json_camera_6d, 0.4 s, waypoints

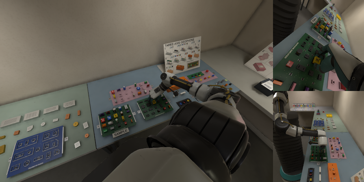R 135 83 824, -2 63 78, -94 26 -24, 21, tips 14 28 124, 24 63 125, 6 64 125, -10 42 56, -22 42 51. Base. Head -41 52. Camera 737, 0 -62 -78
{"arm": {"position": [0.135, 0.083, 0.824], "rotation": [0.350, 0.734, -0.582, -0.936, 0.259, -0.237], "gripper": 0.021, "thumb": [0.014, 0.028, 0.124], "index": [0.024, 0.063, 0.125], "middle": [0.006, 0.064, 0.125], "ring": [-0.010, 0.042, 0.056], "little": [-0.022, 0.042, 0.051]}, "base": [0.000, 0.000, 0.000], "head": [-0.720, 0.900]}

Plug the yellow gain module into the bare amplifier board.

{"arm": {"position": [0.136, 0.091, 0.835], "rotation": [0.350, 0.733, -0.584, -0.937, 0.258, -0.237], "gripper": 0.005, "thumb": [0.019, 0.063, 0.109], "index": [0.021, 0.045, 0.118], "middle": [0.005, 0.048, 0.118], "ring": [-0.010, 0.043, 0.056], "little": [-0.021, 0.041, 0.052]}, "base": [0.000, 0.000, 0.000], "head": [-0.720, 0.900]}
